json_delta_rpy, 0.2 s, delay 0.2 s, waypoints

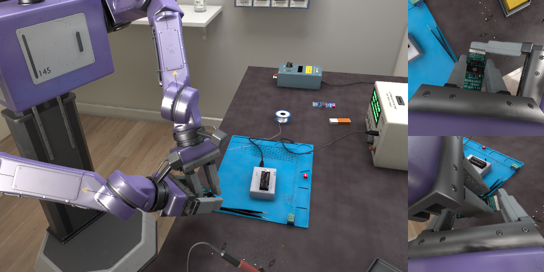R 641 -29 89, 23 84 -48, 96 -27 0, 80. L 651 -30 92, 39 -11 -91, -27 -96 0, 36. Camera 1009 -464 615, -53 64 -55, 79 62 -4

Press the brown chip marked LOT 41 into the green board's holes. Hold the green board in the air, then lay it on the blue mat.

{"right": {"position": {"x": -0.4, "y": -1.9, "z": 1.3}, "rotation": {"roll": 0.4, "pitch": 0.1, "yaw": -0.2}, "grip": 0.74}, "left": {"position": {"x": -0.6, "y": -1.4, "z": 2.7}, "rotation": {"roll": 0.3, "pitch": 0.0, "yaw": 0.5}, "grip": 0.00}}
